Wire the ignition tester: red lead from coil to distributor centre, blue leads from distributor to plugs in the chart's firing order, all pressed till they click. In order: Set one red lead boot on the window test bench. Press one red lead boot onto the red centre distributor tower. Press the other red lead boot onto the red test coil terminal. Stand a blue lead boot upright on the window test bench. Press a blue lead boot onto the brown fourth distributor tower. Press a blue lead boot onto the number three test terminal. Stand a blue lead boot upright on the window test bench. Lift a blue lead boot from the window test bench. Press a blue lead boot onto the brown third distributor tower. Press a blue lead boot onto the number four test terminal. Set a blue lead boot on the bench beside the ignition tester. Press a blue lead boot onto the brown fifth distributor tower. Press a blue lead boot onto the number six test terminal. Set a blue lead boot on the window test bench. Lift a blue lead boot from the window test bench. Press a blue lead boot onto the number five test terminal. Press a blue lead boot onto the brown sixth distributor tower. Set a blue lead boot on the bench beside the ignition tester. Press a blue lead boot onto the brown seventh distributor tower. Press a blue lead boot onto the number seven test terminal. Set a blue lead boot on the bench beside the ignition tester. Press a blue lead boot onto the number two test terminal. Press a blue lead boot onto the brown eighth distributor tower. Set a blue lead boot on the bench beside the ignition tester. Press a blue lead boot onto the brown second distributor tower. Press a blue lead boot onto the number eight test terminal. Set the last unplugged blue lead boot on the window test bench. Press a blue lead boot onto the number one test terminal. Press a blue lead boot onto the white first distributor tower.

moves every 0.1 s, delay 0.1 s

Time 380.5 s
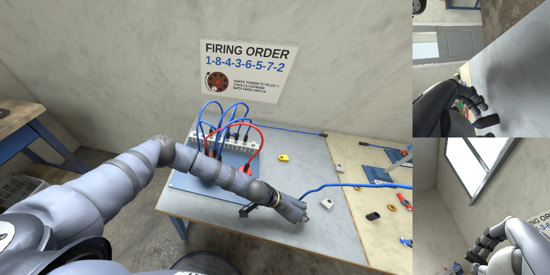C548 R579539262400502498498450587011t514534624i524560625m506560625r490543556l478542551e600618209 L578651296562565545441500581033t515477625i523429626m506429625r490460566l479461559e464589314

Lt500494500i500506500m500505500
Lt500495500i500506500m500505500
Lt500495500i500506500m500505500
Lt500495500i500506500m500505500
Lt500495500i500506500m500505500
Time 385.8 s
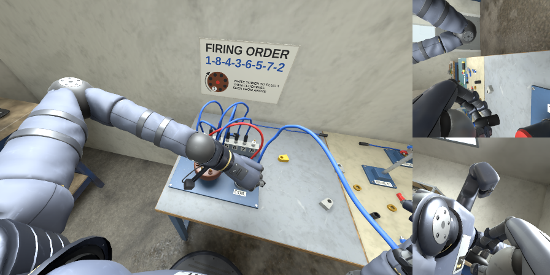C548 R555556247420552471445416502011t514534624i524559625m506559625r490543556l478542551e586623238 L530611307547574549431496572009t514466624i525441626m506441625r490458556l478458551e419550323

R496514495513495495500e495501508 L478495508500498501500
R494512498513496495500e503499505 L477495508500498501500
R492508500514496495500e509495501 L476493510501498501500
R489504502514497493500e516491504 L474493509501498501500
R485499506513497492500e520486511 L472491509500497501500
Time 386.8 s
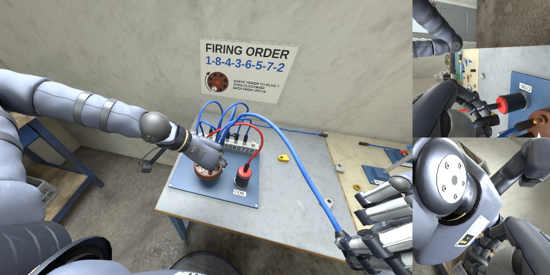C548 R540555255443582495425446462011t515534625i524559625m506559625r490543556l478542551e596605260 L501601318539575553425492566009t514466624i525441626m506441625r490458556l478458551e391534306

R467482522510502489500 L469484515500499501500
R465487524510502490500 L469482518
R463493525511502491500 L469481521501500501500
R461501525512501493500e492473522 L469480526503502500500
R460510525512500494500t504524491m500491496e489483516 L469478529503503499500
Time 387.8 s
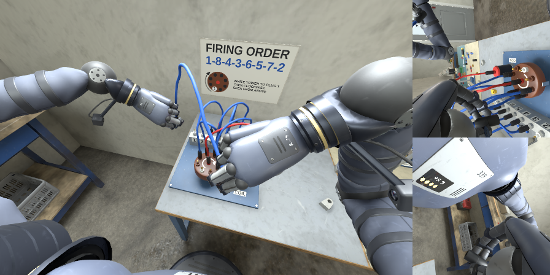C548 R503566281464588531416484448011t515533625i524559625m507559625r490543556l478542551e587589281 L469582345544570557428490569009t514466624i525441626m506441625r490458556l478458551e373543286

R473545517509498501500 L478498518503500500500
R474546517508498501500 L478502515502499500500
R476547516507498501500 L479505513502498500500
R478548515506498501500 L479508511502497500500
R479549515506498501500 L479509509501497500500
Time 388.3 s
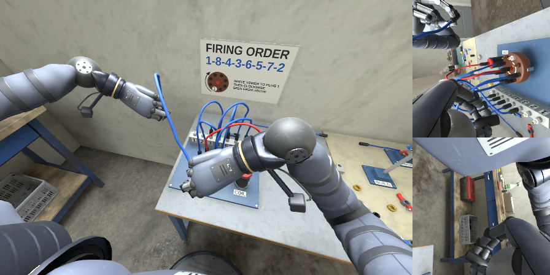C548 R490591291462582542418491443011t515533625i524559625m507559625r490543556l478542551e582604272 L458584353543567560427487567009t514466624i525441626m506441625r490458556l478458551e370545282

R479550514506498501500 L479511507501497500500
R480550514505499501500e492523478 L479514507501496500500
R482550513505499501500e492521479 L478516506501495500500
R482551513505498501500e493518481 L477518505501495500500
R484551512505498501500e493515483 L476521505501495500500
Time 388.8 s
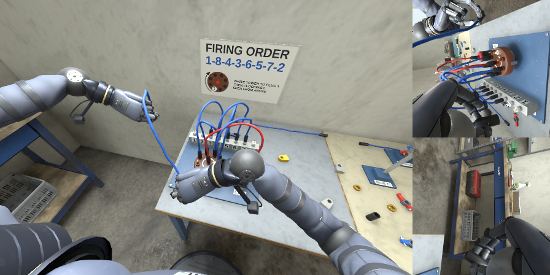C548 R479618299459577549420496440011t515533625i524559625m507559625r490543556l478542551e578615261 L446591357539566565422487561009t514466624i525441626m506441625r490458556l478458551e368549277

R485550511504499501500e492513484 L474525505501494500500
R486550509504499500500e492512485 L472529505501493500500
R488548508503499500500 L472531505502493500500
R492541506502500501500 L474531504502494501500
R495533505502500501500 L478527503501494501500
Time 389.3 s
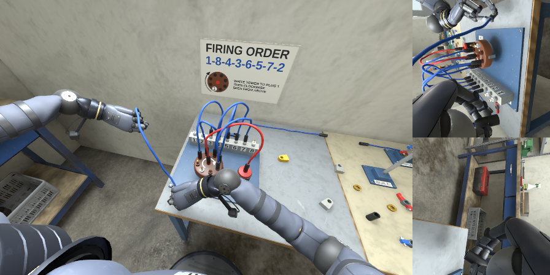C548 R472643304458574552422499438011t515533625i524559625m507559625r490543556l478542551e574621254 L431607360531564571415485551009t514466624i525441626m506441625r490458556l478458551e366551271

R497524503 L484521502500495500500
R498517501 L488515501500497500500
R499508500 L494508501
hold
R500501500
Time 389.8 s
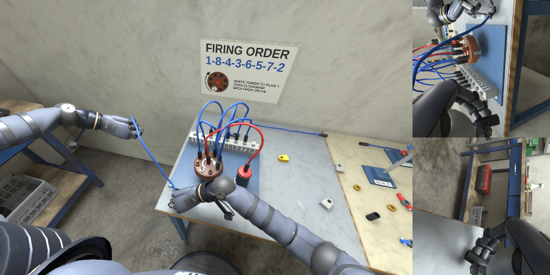C548 R471651305457573553422500438011t515533625i524559625m507559625r490543556l478542551e573622252 L425614361527564572413485547009t514466624i525441626m506441625r490458556l478458551e365552271

hold
hold
hold
Rt502512497i499493498m499495498
Rt501500500i500500501m500499500
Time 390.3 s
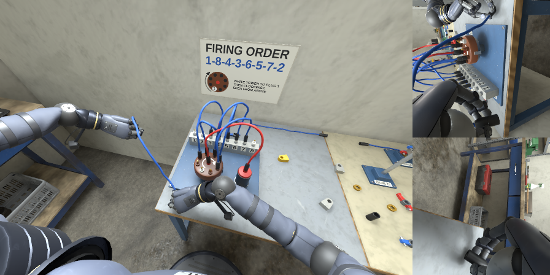C548 R471651305457573553422500438011t514533625i524559625m507559625r490543556l478542551e573622252 L425614361527564572413485547009t514466624i525441626m506441625r490458556l478458551e365552271

Rt500499500i500502500m500501500
Rt500498500i500503500m500503500
Rt501497499i500504499m500504499
Rt501493500i500508500m500508500r500499502l500499501
R500499500t501486500i500515500m500515500r500497503l501497503
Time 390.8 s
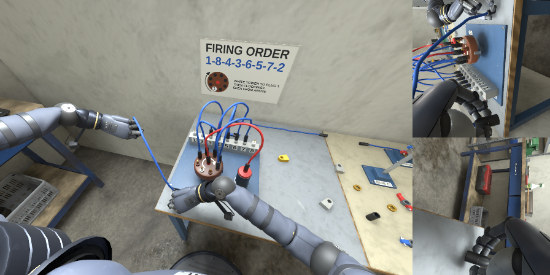C548 R471652305458573553422500438021t515528624i524564625m507564625r490542556l478542551e573622252 L425614361527564572413485547009t514466624i525441626m506441625r490458556l478458551e365552271

Rt500482500i500518500m500519500r500498506l501498505
Rr500499504
Rr500500503l500500502
Rm499502500r500500502l500500503
Rr500500502
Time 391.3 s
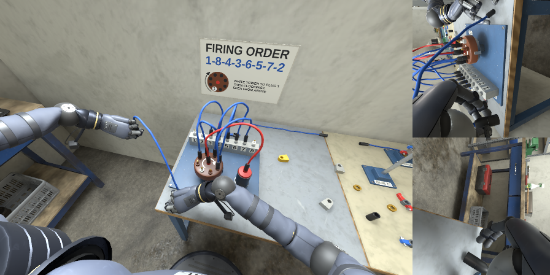C548 R471651305457573553422500438057t515511625i524582625m507583625r490540562l478539556e573622252 L425614361527564572413484547009t514466624i525441626m506441625r490458556l478458551e365552271

Rr500500502l500500503
Rr500500502
R501499500r500500502
R501498500500500499500
R502496499498500498500
R503493498496500497500
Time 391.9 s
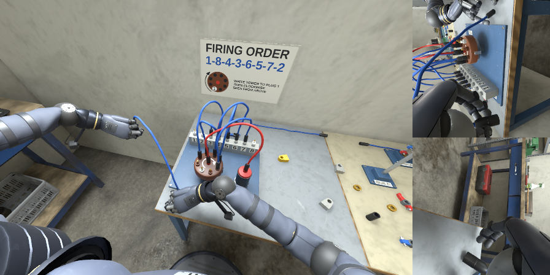C548 R471651305458574553422500438057t515510624i524582625m506583625r490540565l478539559e573622253 L425614361527564572413484547009t514466624i525441626m506441625r490458556l478458551e365552271

R505490498494500495500r500500501
R506487497493500494500
R507484497492500493500
R507484497491500493500
R506486498492500494500
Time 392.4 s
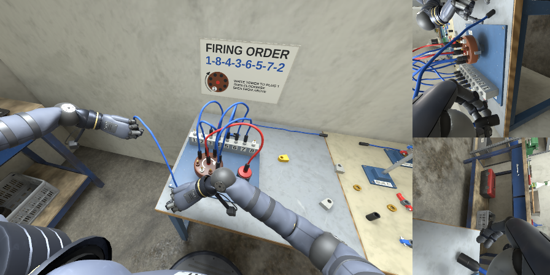C548 R474645303466584543422500438057t515510624i524582625m506583625r490540566l478539559e573618260 L425614361527564572413484547009t514466624i525441626m506441625r490458556l478458551e365552271

R505489498494500495500
R503493498496500497500
hold
hold
hold
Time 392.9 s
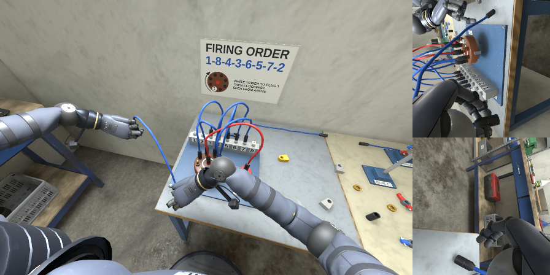C548 R476641302471589536422500438057t515510624i524582625m506583625r490540566l478539559e572616263 L425614361527564572413484547009t514466624i525441626m506441625r490458556l478458551e365552271

R498503501497502498500t500505500i500495500m500495500
R496507502494505496500
R493510503492507495500i500495500m500495500
R492513504491509494500t500504500i500495500m500495500
R492514506492508494500t500504500i500495500m500495500
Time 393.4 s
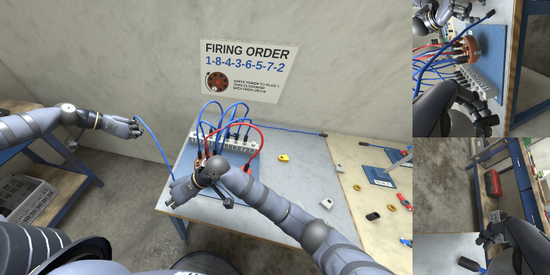C548 R474645303481594528416499446046t515515624i524577625m506577625r490540566l478539559e567616265 L425614361527564572413484547009t514466624i525441626m506441625r490458556l478458551e365552271

R492514507495505496500t500504500i500495500m500495500
R494511507498503498500t500504500i500495500m500495500
R497508506t500504500i500495500m500495500
R498504504t500505500i500495500m500495500
Rt500505500i500495500m500495500
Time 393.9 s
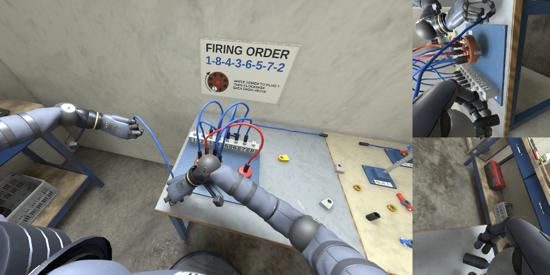C548 R471651306486596524413500450032t515521625i524568625m506569625r490540566l478539559e562615267 L425614361527564572413484547009t514466624i525441626m506441625r490458556l478458551e365552271

Rt500505500i500495500m500495500
Rt500505500i500495500m500495500
Rt500505500i500495500m500495500
Rt500505500i500495500m500495500
Rt500505500i500495500m500495500
